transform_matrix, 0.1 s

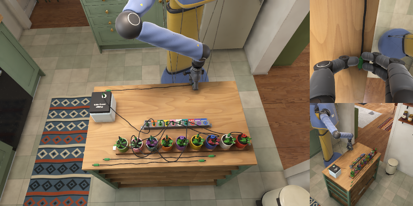R 547 -264 886, 0 0 -100, -95 32 0, 7, tips 0 -18 159, 15 10 161, -15 14 160. Base. Camera 1235 -768 2071, -48 15 -87, 37 93 -4
matrix: -0.319 -0.948 -0.004 0.547 -0.948 0.319 -0.002 -0.264 0.003 0.003 -1.000 0.886; gripper: 0.007; thumb: 0.000 -0.018 0.159; index: 0.015 0.010 0.161; middle: -0.015 0.014 0.160
base: 0.000 0.000 0.000

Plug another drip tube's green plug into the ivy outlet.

matrix: -0.319 -0.948 -0.005 0.547 -0.948 0.319 -0.002 -0.264 0.004 0.004 -1.000 0.885; gripper: 0.000; thumb: 0.000 -0.013 0.157; index: 0.015 0.010 0.160; middle: -0.015 0.009 0.159
